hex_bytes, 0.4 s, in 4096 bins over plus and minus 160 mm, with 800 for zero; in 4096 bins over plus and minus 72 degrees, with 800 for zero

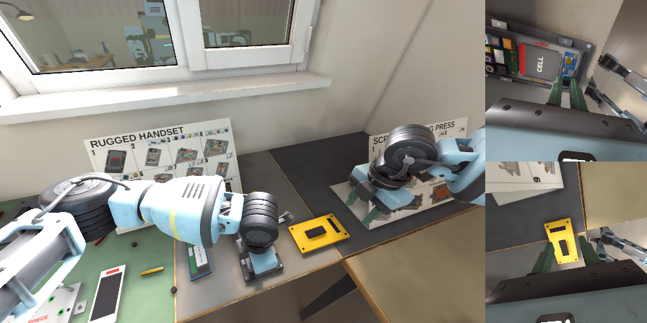R 308 400 258, 0 100 0, 30 0 -95, 48. L 33 493 170, 1 100 0, 30 0 -95, 15. Base. Head -3 41. Camera 536, 0 66 75, 100 0 0

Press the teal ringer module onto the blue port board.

80080080080080080090C801805863800800800FFF800800800800800
